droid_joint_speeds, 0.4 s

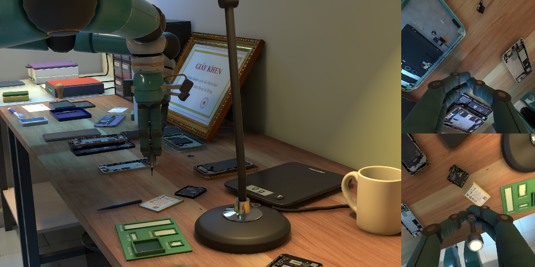R joints 101 92 -75 122 96 -80 167, 436 -297 107, 1 0 -100, -40 -92 -1, 4, tips 0 -10 145, 12 10 146, -12 13 146. L joints 105 33 -73 58 -79 91 -91, 564 42 38, -28 -12 -95, -70 -65 29, 0, tips 0 6 145, 12 -4 146, -12 -3 146. Torso joints 383. Base. Camera 71 -1256 391, 43 87 -25, 90 -45 -2

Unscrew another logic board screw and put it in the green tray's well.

[-0.25, 0.66, -0.02, 0.05, 0.11, 0.21, -0.13, 1.00, 0.000, 0.000, 0.000, 0.000, 0.000, 0.000, 0.000, 0.000, 0.000, 0.00, 0.00, 0.00, 0.00, 0.00, 0.00, 0.00, 1.00, 0.000, 0.000, 0.000, 0.000, 0.000, 0.000, 0.000, 0.000, 0.000, 0.000, 0.000, 0.000, 0.000]
